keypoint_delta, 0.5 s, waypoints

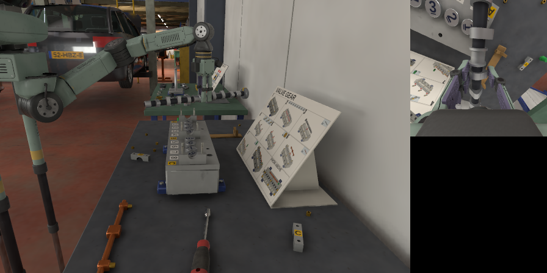R -4 207 1098, 1 100 1, -52 -1 86, 37. Base. Camera 418, 1 33 94, 100 -2 0

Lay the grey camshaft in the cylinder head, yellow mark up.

R416479427487500538509501458 B500500500
